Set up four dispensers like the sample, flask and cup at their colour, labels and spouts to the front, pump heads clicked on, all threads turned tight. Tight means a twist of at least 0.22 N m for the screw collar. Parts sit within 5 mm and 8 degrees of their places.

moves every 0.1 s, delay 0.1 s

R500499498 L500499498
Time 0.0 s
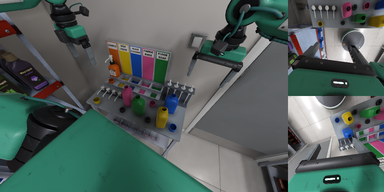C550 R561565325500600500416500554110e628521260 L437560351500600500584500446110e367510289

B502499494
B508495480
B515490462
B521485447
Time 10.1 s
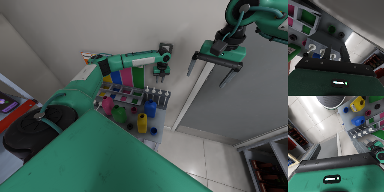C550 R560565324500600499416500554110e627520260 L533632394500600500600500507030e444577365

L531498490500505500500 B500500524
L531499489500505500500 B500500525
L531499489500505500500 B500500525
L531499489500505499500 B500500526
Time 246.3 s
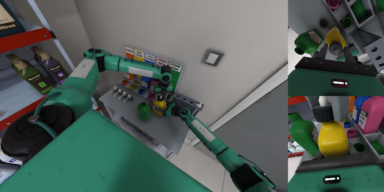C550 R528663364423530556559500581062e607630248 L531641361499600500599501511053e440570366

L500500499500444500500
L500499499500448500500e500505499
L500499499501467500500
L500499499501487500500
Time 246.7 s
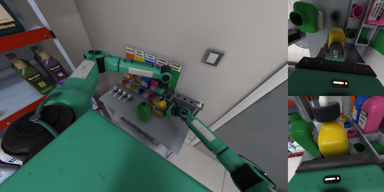C550 R528662364423530556559500581062e607629248 L531641361499600499562501579053e440571365

hold
hold
L500499498500501500486
hold
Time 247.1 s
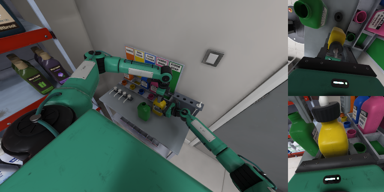C550 R528663364423530556559500581062e606630248 L531641361500600500545501589053e440572365

hold
hold
L501499499500504500500
L500499499500522500500
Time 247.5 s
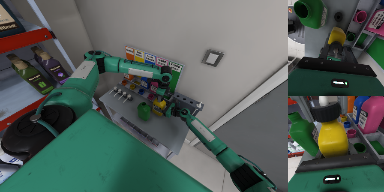C550 R528663364423530556559500581062e606630248 L531641361500600500545501589044e440572365

L500499499500542500500
L500499499500553500500e503495501
L500499499500555500500
L500499499500555500500
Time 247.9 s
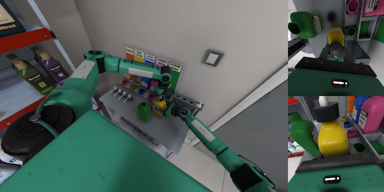C550 R528663364423530556559500581062e607630248 L531641361499600500582501557044e440571365

L500499499501555500500e503495501
L501499499501555500500
L501499499500556500500
L501499499500555500500e503494501
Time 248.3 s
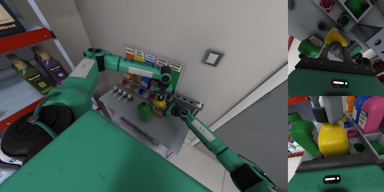C550 R528663364423530556559500581062e607630248 L531641361500600500600500491044e441569366

L500499499500555500500
L500499498500555500500
L500499498501556500500
L501499499500556500500e502495501
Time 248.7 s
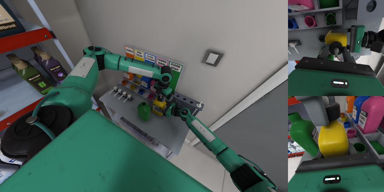C550 R528663364423530556559500581062e607630248 L531641361500600500555500417044e441567366

L501499499500556500500
L501499499500555500500
L500499498500555500500e502498500
L500499498500555500500
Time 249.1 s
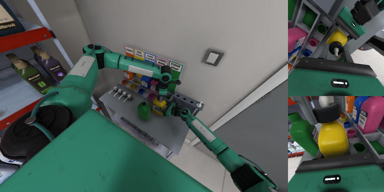C550 R528662364423529556559500581062e607630248 L531641361500600500488500401044e441565366

L500499498500555500500e502495501
Re500501502 L501500498500556500500
L501499499500556500500
L501499499500556500500
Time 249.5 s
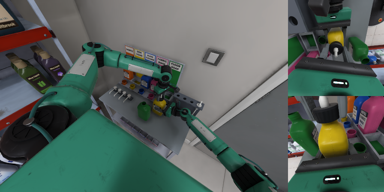C550 R528662364423530556559500581062e607629248 L531640361500600500421500438044e442562366

L500500498500555500500
L500499498500555500500
L500499498500555500500e503498500
Re499500501 L500499498500555500500
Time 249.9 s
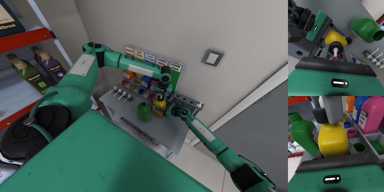C550 R528663364423529556559500581062e607630248 L531642361500600500403500523044e442563366

L500499498500556500500e502495501
L500500498500556500500
L501499499500552500510
L500499499500533500509
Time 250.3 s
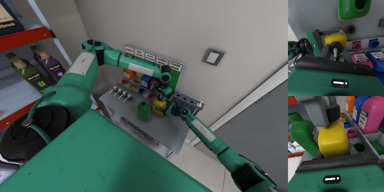C550 R528661364423529556559500581062e607629248 L531640361500600499449500586044e442560367

L499499499500509500500
L500499499500480500500e501500500
L501499499500458500500
L501499498500447500500e502502500
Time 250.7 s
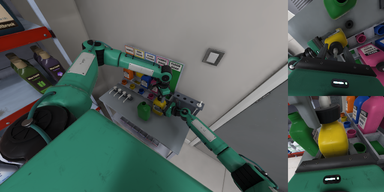C550 R528662364423530556559500581062e607629248 L531641361500600499471501596053e442560366

L500500498500444500500
L500498499501445500500
L500499499500445500500e500503500
L500499499500445500500
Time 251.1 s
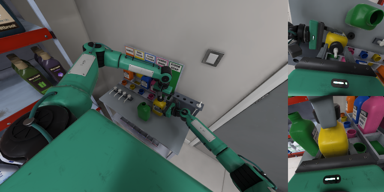C550 R528663364423530556559500581062e606630248 L531642361500600500409500542053e442563366

L500499499500444500500
L500499498500444500500e501503500
L500499498500445500500
L500499499500445500500
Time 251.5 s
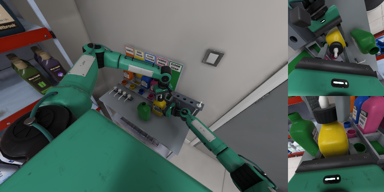C550 R528663364423530556559500581062e607630248 L531642361501600500404501474053e441563366

L500499499500444500500e502503500
L500499499500444500500
L500498499500445500500
L500499499500445500500
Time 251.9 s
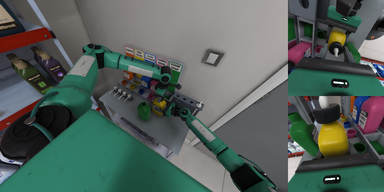C550 R528663364423530556559500581062e607630248 L531642361501600500461500408053e441564366

L500499499500445500500e502503500
L500499498500445500500
L501499498500445500500
L500500498500445500500e502504500
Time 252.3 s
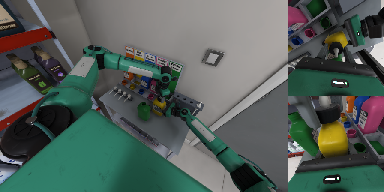C550 R528663364423530556559500581062e607630248 L531642361500600500528500404053e441566366

L500499499500445500500
L500498499500444500500
L500499498500444500500e501507499
L500499498500445500500
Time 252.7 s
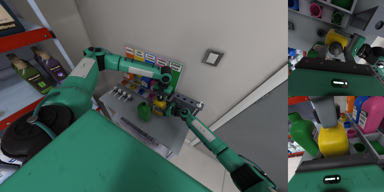C550 R528662364423530556559500581062e607630248 L531641361499600500592501462053e441568366

L500499499500445500500e501503500
L500500499500445500500
L500499499500445499500
L500499498500445499500e500505499
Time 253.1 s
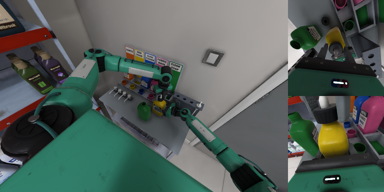C550 R528662364423530556559500581062e607630248 L531642361499600500592501539053e441570366

L500499498500448500500
L501498499500467500500
L501499499500487500500
hold
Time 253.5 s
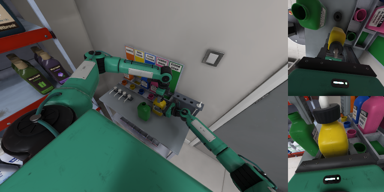C550 R528663364423530556559500581062e607630248 L531642361500600499550501587053e440572365

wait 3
L500499498
hold
L500499498
hold
hold
L500499498500500500486
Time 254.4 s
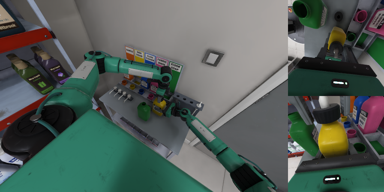C550 R528663364423530556559500581062e607630248 L531642361500600499546501589053e440572365

hold
hold
hold
L500499499500512500500
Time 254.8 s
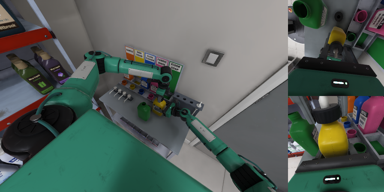C550 R528663364423530556559500581062e607630248 L531642361500600499546501589044e440572365

L500499499501533500500
L500499499501548500500e504495501
L500499499500554500500
L500499499500555500500
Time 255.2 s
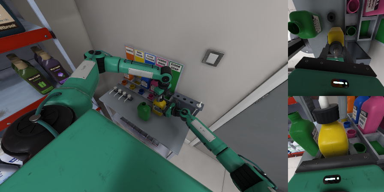C550 R528663364423530557559499581062e607630248 L531642361500600500582500557044e440571365

L500499499501555500500e504495501
L500499499501556500500
L501499499501556500500
L501499499500555500500e503495501
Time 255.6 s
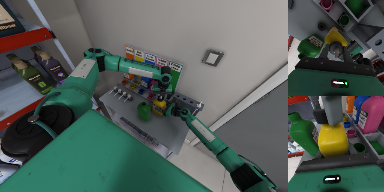C550 R528663364423530556559500581062e607630248 L531642361499600500600501491044e441569366

L501499499500555500500
L501499499500556499500
L501499498500556499500e502497500
L501499498500555499500
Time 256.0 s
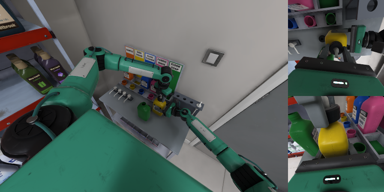C550 R528663364423530556559500581062e607630248 L531642361499600500555501416044e441567366

L501499498500555500500
L501500498500556500500e502497501
L501499498500556500500
L501499498500555500500
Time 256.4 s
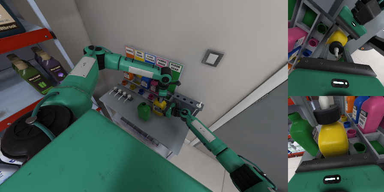C550 R528663364423529557559500581062e606630248 L531642361500600501479501402044e441566366

L501499498500555500500e502497500
Re498499502 L501499498500555500500
L500499498500556500500e502495501
L500500497499556500500
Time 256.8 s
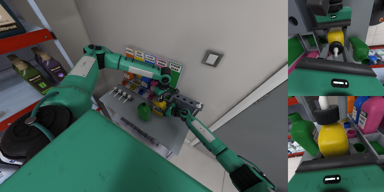C550 R528663364423529556559500581062e606630248 L531643361500600501416501446044e442564366

L501499498499556500500
L501499498500555500500e503498500
L500499498500555500500
L500499497500555500500e503497500
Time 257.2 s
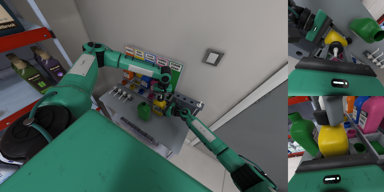C550 R528662364423529556559500581062e607630248 L531642361500600500401500513044e442562366

Re500501502 L500500497500556500500
L500499498500556500500e503495501
L500500498500555500500
L501499498500543500510
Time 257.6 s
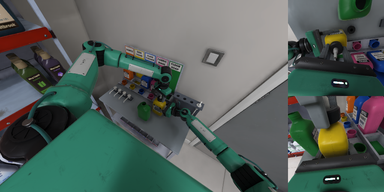C550 R528662364423530556559499581062e607629248 L531642361500600500440501580044e442561367

L500499498500523500509
hold
hold
L500499499500487500500
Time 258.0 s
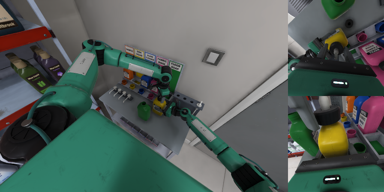C550 R528661364423530556559500581062e607629248 L531641361500600499476501597053e442560366

L501499499500466500500
L501499499500451500500e502501500
L500499499500446500500
L500499499500445500500
